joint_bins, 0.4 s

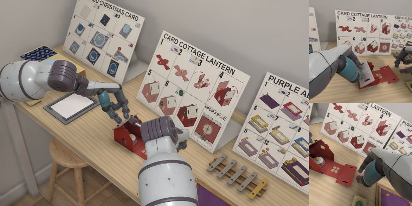R joints 101 49 -59 109 55 -76 53, 799 -163 59, -1 16 -99, 100 7 0, 3, tips 22 40 152, 24 72 154, 9 54 92. L joints 96 46 -55 116 52 -67 82, 778 60 97, 7 -57 -82, -99 -13 1, 2, tips 21 -42 153, 24 -75 155, 9 -54 93. Torso joints 292. Base. Camera 150 -786 1006, 53 57 -63, 73 -68 0

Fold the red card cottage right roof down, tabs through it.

127 127 126 128 123 126 127 0 128 130 129 128 127 128 128 129 128 128 128 128 128 128 128 128 4 128 128 128 128 128 128 128 128 128 128 128 128 128
